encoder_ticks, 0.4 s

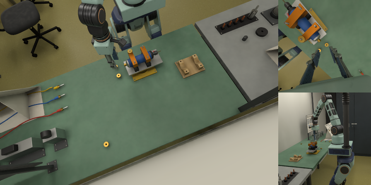R joints 29 18 -6 116 3 47 78, 374 -238 149, -1 1 -100, 90 -43 -1, 42. Torso joints 388. Base. Camera 832 -214 789, -37 4 -93, 36 93 -11
2381,2253,1976,3364,2080,2583,2937,42,388,0,0,2048

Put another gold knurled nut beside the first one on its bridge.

2485,2327,2084,3361,2025,2510,2510,42,388,0,0,2048
